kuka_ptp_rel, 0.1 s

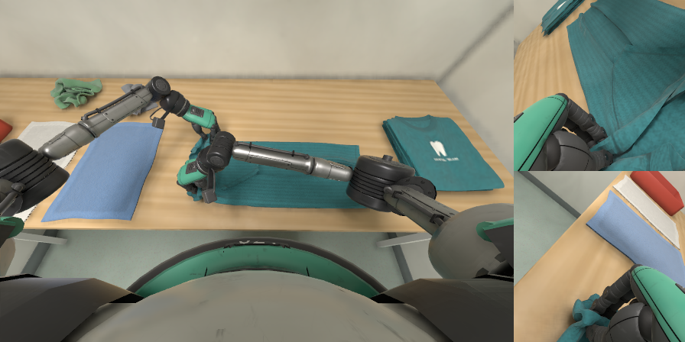R joints 50 10 -80 96 55 -58 -10, 307 183 856, 0 0 -100, 1 100 0, 5, tips 14 34 125, 21 53 126, 4 53 126, -13 48 121, -27 49 109. L joints 56 42 -63 72 100 -68 -74, 513 176 856, 1 0 -100, 0 100 0, 1, tips 15 -37 125, 21 -53 126, 3 -52 125, -13 -47 122, -27 -49 109. Torso joints 317. Base. Head 0 57. Camera 93 0 1356, 49 0 -87, 0 -100 0

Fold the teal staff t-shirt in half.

R: PTP_REL {A1 0.17, A2 0.22, A3 0.19, A4 0.47, A5 0.16, A6 -0.32, A7 0.13}
R: GRIP(0.0)
L: PTP_REL {A1 0.24, A2 0.14, A3 0.10, A4 0.49, A5 -0.08, A6 -0.23, A7 0.53}
L: GRIP(0.0)
